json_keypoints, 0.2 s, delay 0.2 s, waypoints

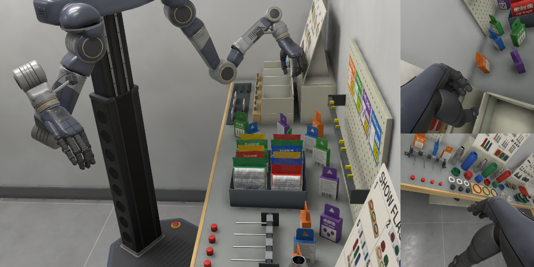R 291 -445 1109, 0 -1 -100, 100 0 0, 96, tips 15 -12 123, 21 106 124, 4 106 125, -13 107 122, -28 104 102. L 356 528 1018, -2 1 -100, -98 20 3, 30, tips 15 -24 125, 21 -69 126, 4 -69 125, -13 -70 122, -28 -72 109. Base. Camera 1258 -972 1708, -61 63 -48, 75 65 -9
{"right": {"points": [290.7, -443.8, 1228.5, 232.7, -444.8, 1108.5, 348.7, -444.8, 1108.6], "thumb": [15.0, -12.1, 123.1], "index": [21.1, 105.7, 124.2], "middle": [4.0, 106.3, 125.3], "ring": [-12.5, 106.7, 121.6], "little": [-28.1, 104.4, 102.2]}, "left": {"points": [358.6, 526.7, 1138.1, 331.1, 533.0, 1018.8, 380.2, 523.1, 1017.4], "thumb": [15.1, -24.3, 124.6], "index": [20.6, -69.5, 125.7], "middle": [3.7, -69.5, 125.3], "ring": [-12.6, -70.4, 121.5], "little": [-27.5, -72.3, 109.5]}, "base": [0.0, 0.0, 0.000]}

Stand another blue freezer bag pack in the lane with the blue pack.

{"right": {"points": [291.1, -444.9, 1228.4, 232.8, -445.1, 1108.5, 348.8, -445.1, 1108.2], "thumb": [14.9, -12.0, 123.1]}, "left": {"points": [416.7, 444.6, 1135.9, 390.6, 454.9, 1016.6, 437.4, 437.1, 1015.3], "thumb": [15.0, -24.9, 124.6], "index": [20.6, -69.4, 125.8], "middle": [3.6, -69.4, 125.4], "little": [-27.5, -72.2, 109.4]}, "base": [-0.1, 0.1, 0.000]}
